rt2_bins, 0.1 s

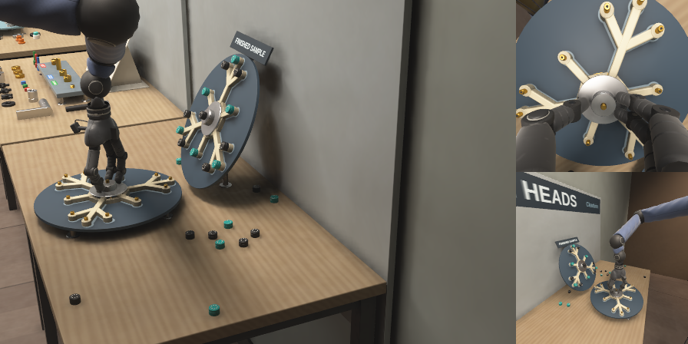R 538 -413 82, 0 0 -100, 96 28 0, 43, tips 0 -33 176, 15 32 178, -15 33 178. Base. Camera -594 -1781 822, 73 56 -39, 60 -80 -2

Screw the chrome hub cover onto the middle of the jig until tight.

0 128 128 128 128 128 165 181 128 128 128 128 128 128 128 128 128 128 128 128
